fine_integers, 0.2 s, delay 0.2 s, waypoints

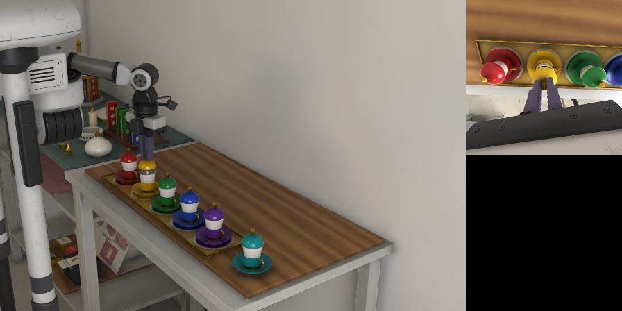R 533 114 887, 0 0 -100, 26 -97 -1, 11. Base. Camera -272 -1380 1555, 55 75 -37, 81 -59 1
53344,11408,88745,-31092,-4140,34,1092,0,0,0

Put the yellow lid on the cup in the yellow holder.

53415,11567,87590,-31139,-4115,-31,790,51,-45,2
